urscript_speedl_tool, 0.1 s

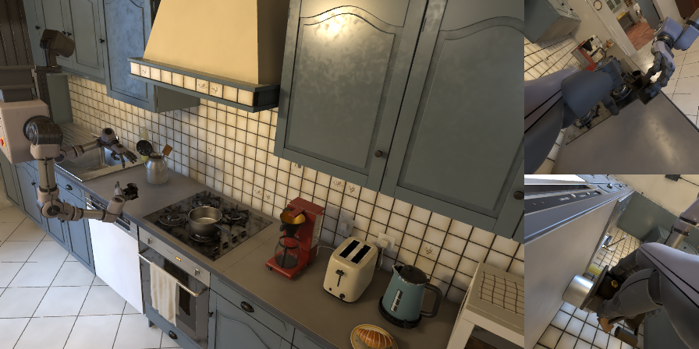R -684 1023 1824, 48 17 86, -87 0 49, 42, tips 16 29 128, 24 87 128, 5 86 130, -20 144 97, -45 124 84. L -786 920 1995, 23 96 -17, -77 29 57, 5, tips 55 -91 67, 22 -67 125, 5 -153 102, -20 -144 98, -44 -122 85. Base. Camera 2036, 4 41 91, 100 -9 0

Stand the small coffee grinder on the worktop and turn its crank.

speedl(in_tool([0.000, 0.000, 0.000, 0.00, 0.00, 0.00]), a=5) # right
rq_move(181) # right
set_thumb([0.000, 0.000, 0.000]) # right
set_index([0.000, 0.000, 0.000]) # right
set_middle([0.000, 0.000, 0.000]) # right
set_ring([0.000, 0.000, 0.000]) # right
set_little([0.000, 0.000, 0.000]) # right
speedl(in_tool([0.000, 0.000, 0.000, 0.00, 0.00, 0.00]), a=5) # left
rq_move(242) # left
set_thumb([0.000, 0.000, 0.000]) # left
set_index([0.000, 0.000, 0.000]) # left
set_middle([0.000, 0.000, 0.000]) # left
set_ring([0.000, 0.000, 0.000]) # left
set_little([0.000, 0.000, 0.000]) # left
set_base([0.056, 0.151, -0.09])
